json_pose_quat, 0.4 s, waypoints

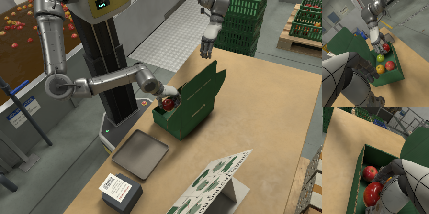R 521 -53 905, -7 -7 -100, 35 93 -9, 52, tips 13 15 134, 25 83 135, 7 85 136, -11 78 131. L 505 252 1027, 2 -7 -100, -34 94 -7, 43, tips 14 -21 134, 25 -81 136, 6 -80 135, -12 -81 131. Base. Camera 1143 -580 1812, -52 40 -75, 69 72 -10
{"right": {"position": [0.521, -0.053, 0.905], "rotation": [0.028, -0.179, -0.983, 0.042], "gripper": 0.052, "thumb": [0.013, 0.015, 0.134], "index": [0.025, 0.083, 0.135], "middle": [0.007, 0.085, 0.136], "ring": [-0.011, 0.078, 0.131]}, "left": {"position": [0.505, 0.252, 1.027], "rotation": [0.006, -0.171, 0.985, -0.035], "gripper": 0.043, "thumb": [0.014, -0.021, 0.134], "index": [0.025, -0.081, 0.136], "middle": [0.006, -0.080, 0.135], "ring": [-0.012, -0.081, 0.131]}, "base": [0.000, 0.000, 0.000]}

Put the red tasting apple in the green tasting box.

{"right": {"position": [0.520, -0.052, 0.840], "rotation": [0.025, -0.175, -0.983, 0.038], "gripper": 0.038, "thumb": [0.013, 0.030, 0.132], "index": [0.025, 0.076, 0.134], "middle": [0.007, 0.078, 0.134], "ring": [-0.011, 0.077, 0.131]}, "left": {"position": [0.504, 0.251, 1.028], "gripper": 0.044, "thumb": [0.013, -0.021, 0.134]}}
